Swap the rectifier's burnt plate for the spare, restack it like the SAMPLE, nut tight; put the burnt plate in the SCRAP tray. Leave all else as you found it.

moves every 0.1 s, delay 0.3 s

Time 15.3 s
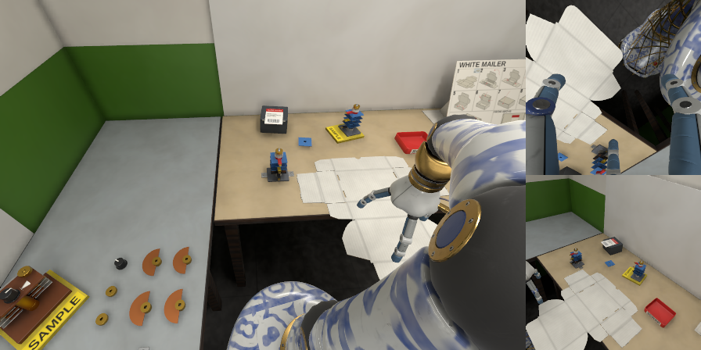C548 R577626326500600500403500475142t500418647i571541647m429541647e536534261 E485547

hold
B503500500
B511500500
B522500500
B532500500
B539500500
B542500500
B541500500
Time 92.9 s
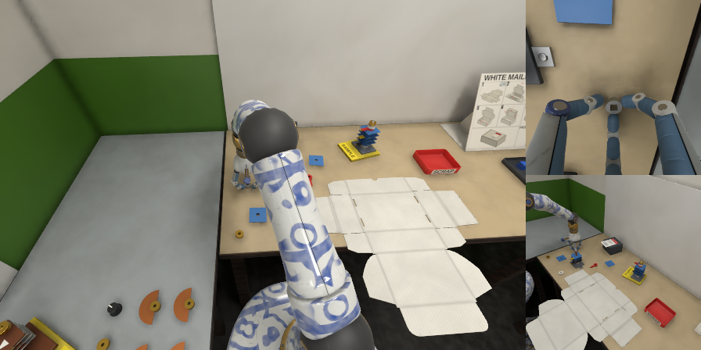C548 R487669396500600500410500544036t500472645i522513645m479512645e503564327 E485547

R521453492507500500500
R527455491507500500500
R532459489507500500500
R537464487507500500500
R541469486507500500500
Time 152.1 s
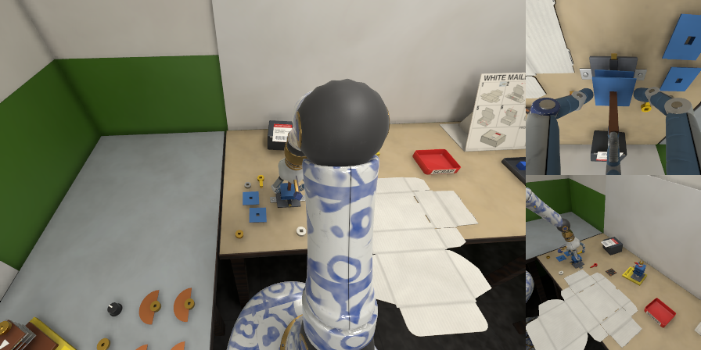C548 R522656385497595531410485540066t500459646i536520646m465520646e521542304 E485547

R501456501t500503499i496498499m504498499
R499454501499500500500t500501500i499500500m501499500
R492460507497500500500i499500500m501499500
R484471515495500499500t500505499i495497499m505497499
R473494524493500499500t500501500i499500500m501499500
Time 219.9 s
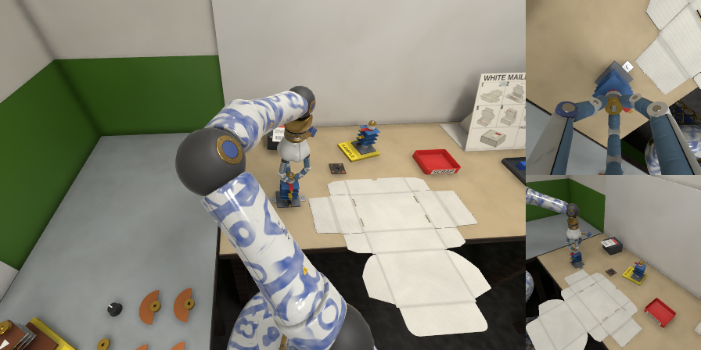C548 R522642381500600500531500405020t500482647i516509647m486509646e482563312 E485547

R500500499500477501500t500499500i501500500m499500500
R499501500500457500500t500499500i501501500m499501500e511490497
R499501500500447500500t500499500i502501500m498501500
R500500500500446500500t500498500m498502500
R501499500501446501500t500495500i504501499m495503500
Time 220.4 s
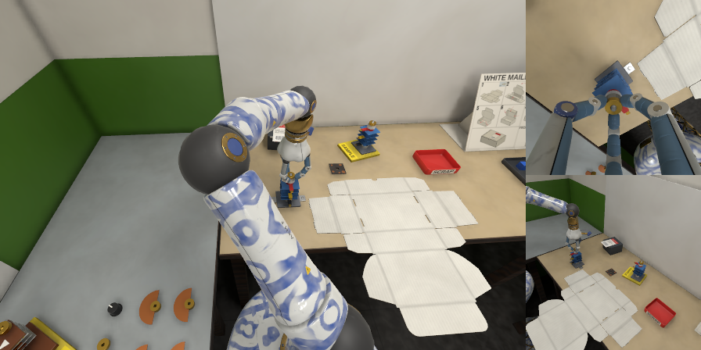C548 R522642381500600500559500419023t500480647i518511648m485510646e485560311 E485547

R500499500501446501500i503501499m495502500e517487497
R500500500500446500500
R500500500500447500500
R501499500500447500500m499500500
R501499500501447500500
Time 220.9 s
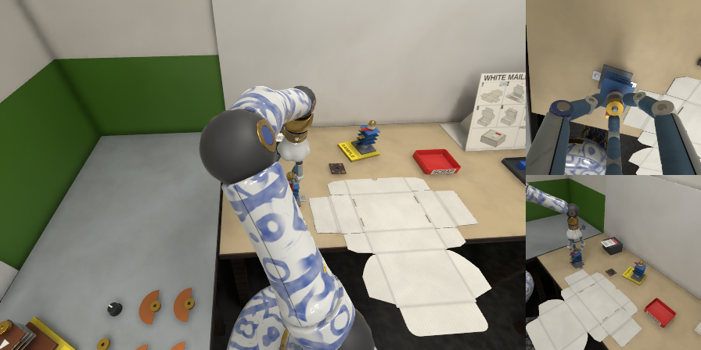C548 R522643381500600500600500504033t500476647i522512647m480512646e494553309 E485547

R500500500501446500500
R500500500500446500500e514494499
R500500500500447500500
R500499500500447501500
R500499500500447501500
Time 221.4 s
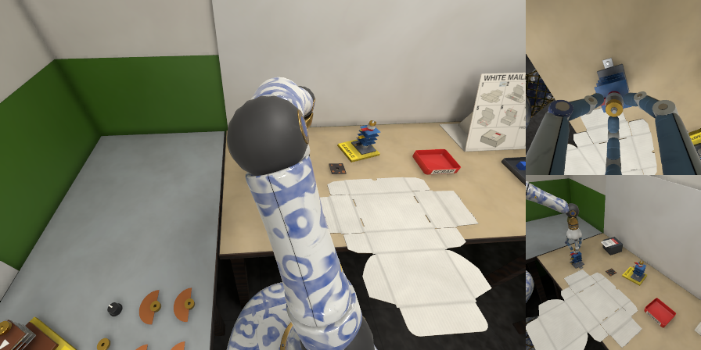C548 R522643381500600500552500585034t500475647i522512647m479512646e503548308 E485547

R500499500500447500500
R500500500500446500500
R500500500500446500500e509498500
R500500500500447500500
R500500500500447500500
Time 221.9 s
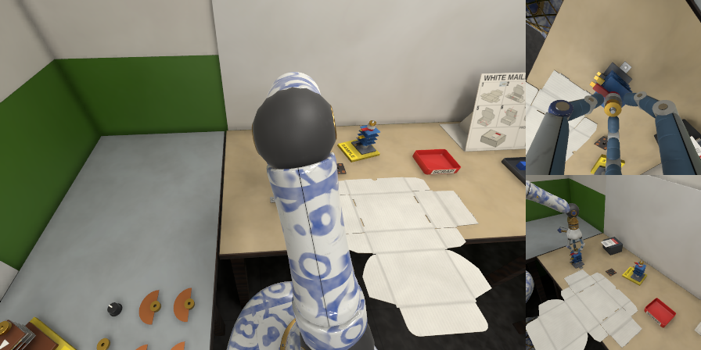C548 R522642381500600500458500591034t500475647i522512647m479512646e511546308 E485547

R500499500500447501500
R500499500500447501500
R500500500501446500500
R500500500501446500500t500504500i497499500m502499500
R500500500500447500500t500506500i495498500m504498500
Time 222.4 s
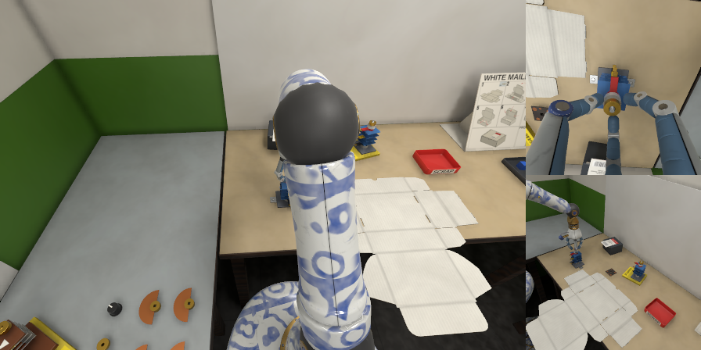C548 R522642381500600500401500517034t500475647i522512647m479512646e517545308 E485547

R500500500500450500500t500506500i495498500e505499501
R500500500500468500500t500506500i495497500m504497500
R500499500t500500499i495497500m504497500
Rt500500499i495497500m504497500
R499500500500500500500t500504499i498498499m501499500
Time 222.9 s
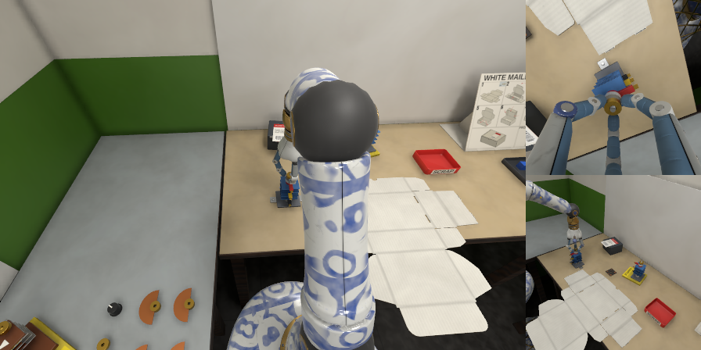C548 R522643381500600500423500436024t500480648i517510647m483510646e520544308 E485547

Rt500509497i494496496m504498497
R500500501500504500500t500512496i490494494m508496495
R499500500500522500500t500512495i488493493m511494494
R499500500500541500500m510494495
R499500500500552500500m509493495
R499500500500555500500i488494494
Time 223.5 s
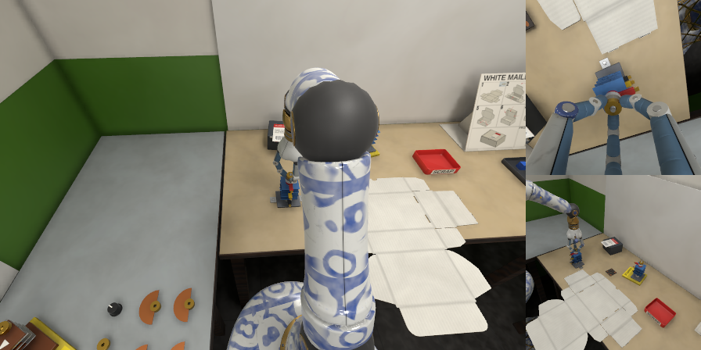C548 R523643381500600500421500439020t500482647i516509647m485510646e520544308 E485547

R499500500500554500500
R499500500500554500500e488502499
R499500500500554500500
R499500500500554500500
R499500500500554500500
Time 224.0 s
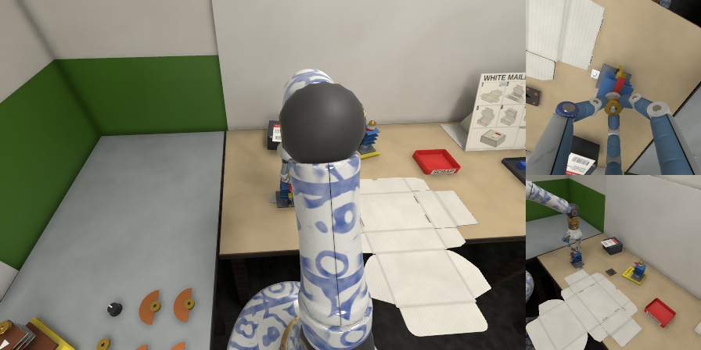C548 R522643381500600500404500527020t500482647i516509646m485509646e515545308 E485547

R499500499500555500500e486504500
R499500499500554500500
R499500499499554500500
R499500500499554501500
R499500500500554500500
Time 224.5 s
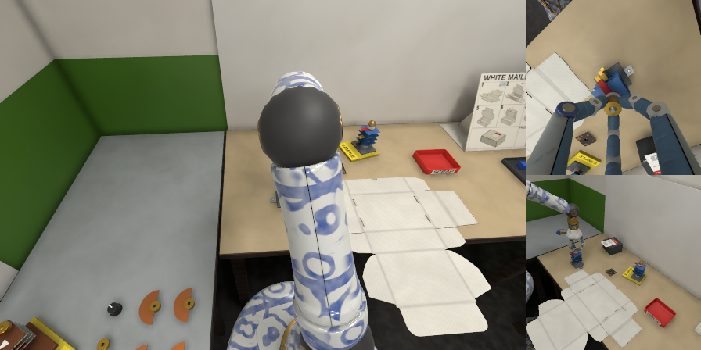C548 R522643381500600500469500595020t500482647i515509646m484509646e509546308 E485547

R499500499500554500500e483506500
R500500499500554500500
R500500499500553500500
R500500499499553500500t500509496m510491494
R499500499499554500500
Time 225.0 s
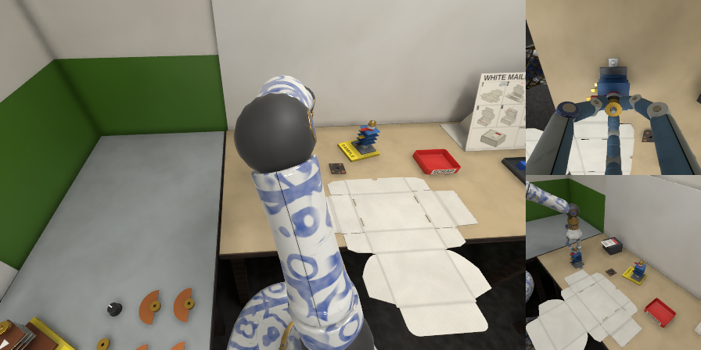C548 R522643381500600500563500578020t500483647i515510646m484510646e501549308 E485547

R499500499499554499500e480512503
R500500499500554499500
R500500499500554500500i487494494
R500500499500554500500
R499500499499554500500e480516504
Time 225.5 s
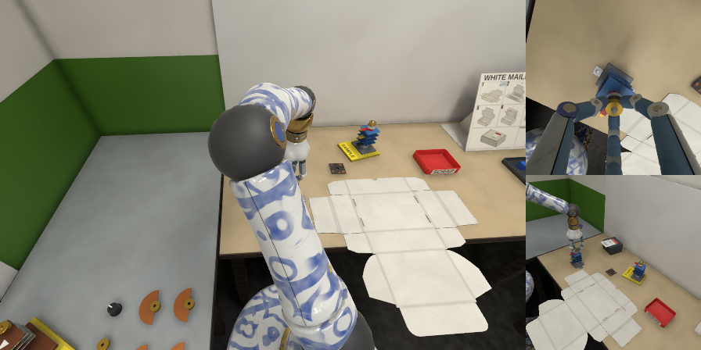C548 R522643381500600500600500492020t500483647i516510647m485510646e492554310 E485547

R499500498499554500500
R499500498499550500500
R499500498499532500500
R499500499
hold
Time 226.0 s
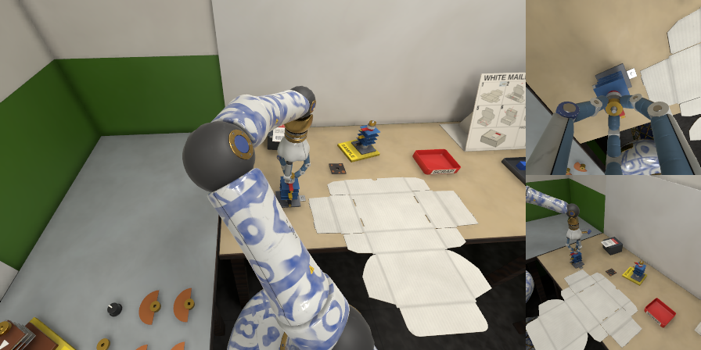C548 R522643381500600500549500413020t500483647i516510647m485510646e484562312 E485547

hold
Rt500505498i493497497m504496498
R499500499500495500500t500499500i499500500m501500500
R499500499500477500500i501500500m499500500
R499500499500458500500t500499500i501501500m498501500e511489497
R500500499500448501500t500499500i501501500m498501500
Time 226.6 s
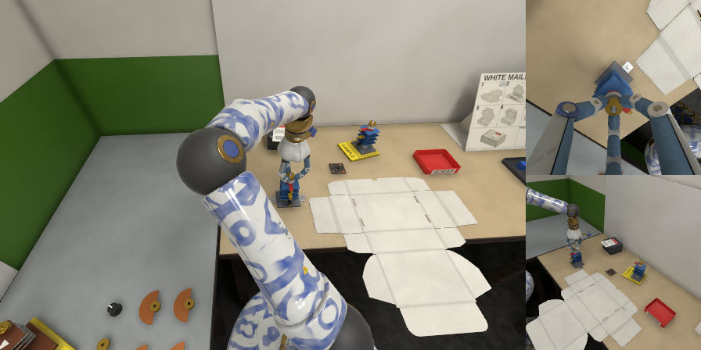C548 R522643381500600500532500405021t500482647i517510647m485510646e483563312 E485547

R500500499500446501500t500497500i502501500m497502500
R501500500501446500500t500494499i504502499m496502500
R500499500501446500500i504501499e516488497
R500499500500447500500i502500500m497501501
R500500500500447500500
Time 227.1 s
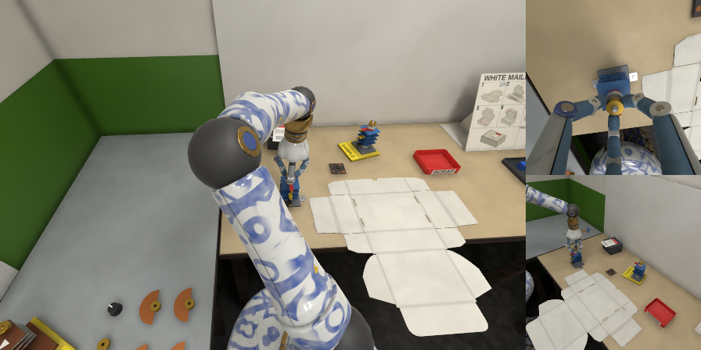C548 R522643381500600500590500457028t500479647i520512647m482511646e491555310 E485547

R501500500500446500500
R500499500500446501500i499500500
R500499501500446501500
R500499500501447500500e514494498
R500500500501447500500
